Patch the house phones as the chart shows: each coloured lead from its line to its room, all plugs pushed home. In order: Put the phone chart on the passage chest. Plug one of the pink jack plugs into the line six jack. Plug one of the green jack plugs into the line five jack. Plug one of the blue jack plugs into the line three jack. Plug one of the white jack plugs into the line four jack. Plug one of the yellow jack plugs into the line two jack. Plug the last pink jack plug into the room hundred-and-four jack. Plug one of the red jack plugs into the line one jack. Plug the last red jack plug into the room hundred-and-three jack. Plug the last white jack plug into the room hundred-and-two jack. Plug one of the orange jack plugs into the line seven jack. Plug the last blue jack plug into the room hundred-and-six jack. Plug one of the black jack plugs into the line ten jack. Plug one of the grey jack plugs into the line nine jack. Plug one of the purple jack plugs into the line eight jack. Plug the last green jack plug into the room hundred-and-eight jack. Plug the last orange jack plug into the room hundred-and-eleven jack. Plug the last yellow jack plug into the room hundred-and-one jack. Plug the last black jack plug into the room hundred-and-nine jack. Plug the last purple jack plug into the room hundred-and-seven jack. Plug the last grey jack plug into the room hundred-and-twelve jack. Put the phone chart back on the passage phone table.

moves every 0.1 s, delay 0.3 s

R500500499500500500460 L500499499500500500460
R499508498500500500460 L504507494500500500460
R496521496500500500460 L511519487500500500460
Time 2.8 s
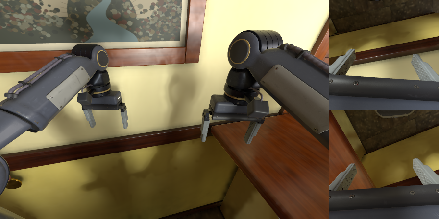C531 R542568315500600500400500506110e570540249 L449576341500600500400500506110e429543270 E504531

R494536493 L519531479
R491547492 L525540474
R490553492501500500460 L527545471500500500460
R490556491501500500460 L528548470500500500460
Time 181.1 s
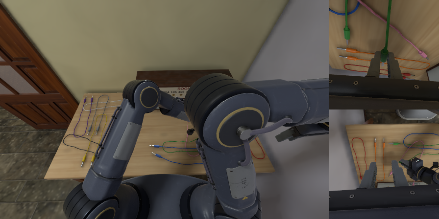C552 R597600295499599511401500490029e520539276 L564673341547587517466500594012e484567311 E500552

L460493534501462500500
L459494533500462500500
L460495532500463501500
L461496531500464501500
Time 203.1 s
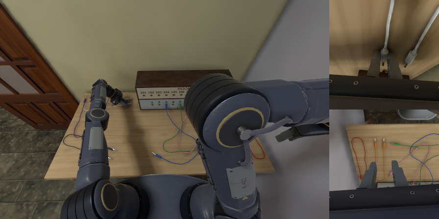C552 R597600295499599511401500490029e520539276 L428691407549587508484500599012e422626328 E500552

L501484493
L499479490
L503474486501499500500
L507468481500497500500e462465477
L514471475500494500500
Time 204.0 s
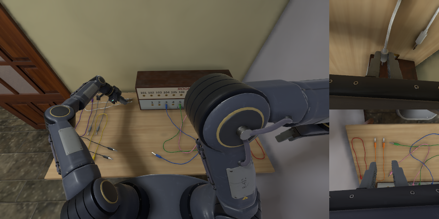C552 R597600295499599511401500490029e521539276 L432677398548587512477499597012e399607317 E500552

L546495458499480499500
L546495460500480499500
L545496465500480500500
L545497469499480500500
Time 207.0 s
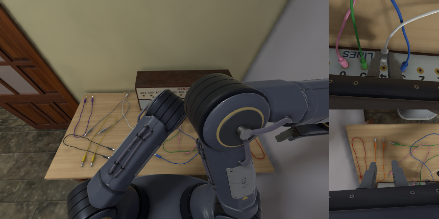C552 R596600295499599511401500490029e520539276 L514678382498587550400500497012e501570300 E500552

L499499503
L498499506
L498499507
L498499507
L499499506
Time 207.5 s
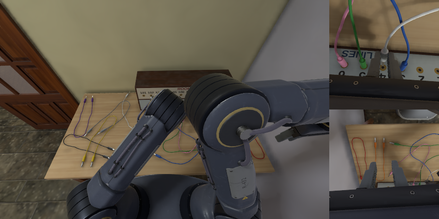C552 R596600295499599511401500490029e520539276 L513678383498587550400500497012e500570301 E500552

L499499505
L499499504
L499499504
hold
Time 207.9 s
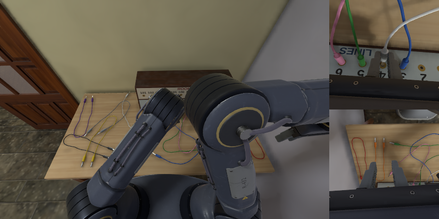C552 R596600295499599511401500490029e520539276 L513678386498587550400500497012e499572303 E500552

hold
hold
L499499503
L499499507
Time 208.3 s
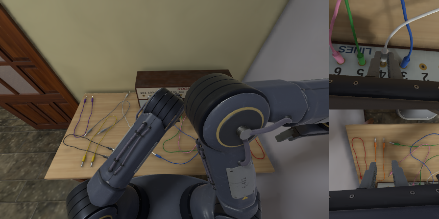C552 R596600295499599511401500490029e520539276 L513678387498587550400500497012e499572303 E500552

L499499510
L499499512
L499499512
L499498512501500499500
L499498515
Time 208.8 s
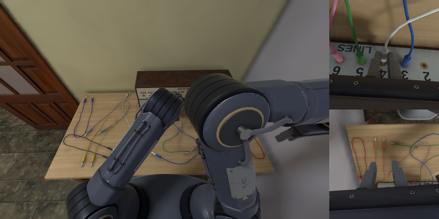C552 R596600295499599511401500490029e520539276 L513678390498587550400499497012e498574306 E500552

L499497516
L499498512
L499497510
hold
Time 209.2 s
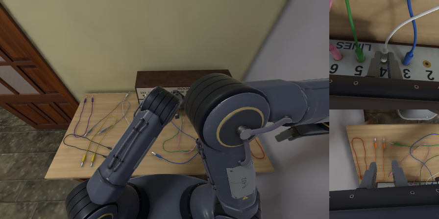C552 R597600295499599511401500490029e520539277 L513678393498588548400500497012e496575309 E500552

hold
L499497510
hold
hold
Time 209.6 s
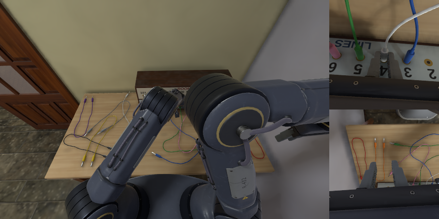C552 R597600295499599511401500490029e520539277 L513678394498588547400500497013e495576310 E500552

hold
L499498506
L499498503
L499498501
L499498500503500500516
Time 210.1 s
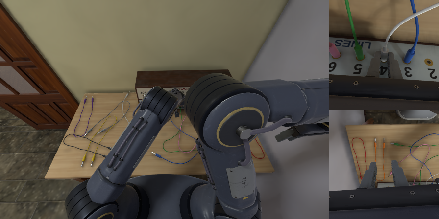C552 R597600295499599511401500490029e520539277 L513678394498588547400500497012e495576310 E500552

L499498500502500500500
hold
hold
hold
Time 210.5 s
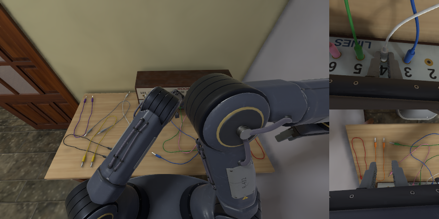C552 R596600295499599510401500490029e520539276 L513678393498587549400500497012e496575308 E500552

hold
hold
hold
hold
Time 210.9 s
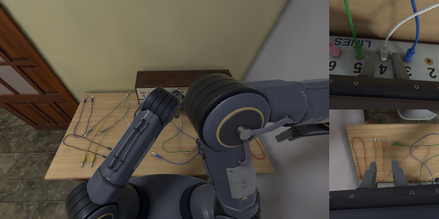C552 R596600295499599511401500490029e520539276 L513677394498587550400500497028e496575308 E500552

hold
L500500498
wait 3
L498487492
L497477484500498500500
L489472477500492500500
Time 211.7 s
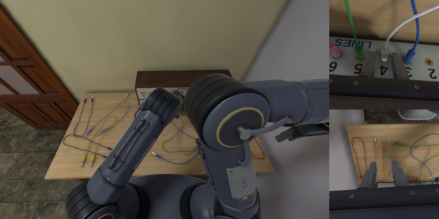C552 R596600295499599511401500490029e520539276 L513678393498587550400500497028e497575307 E500552

L478477473500484500500
L463486471500474500500
L450495469500465500500
L443499468500460500500e516501480
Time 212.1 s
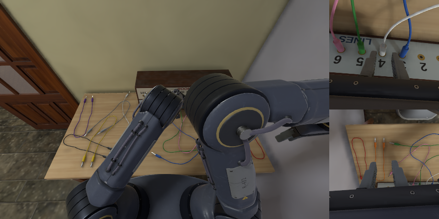C552 R597600295499599511401500490029e520539276 L510669387495587550401500489028e498566299 E500552

L442500467500459500500
L442500466500459500500
L442499465499459501500
L442499464499458501500
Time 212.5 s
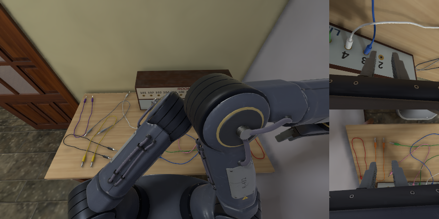C552 R596600295499599511401500490029e520539276 L491667374473587542417501444028e505565290 E500552

L444500465500459500500
L445501464500459500500
L446500464500459500500
L447500464499459500500
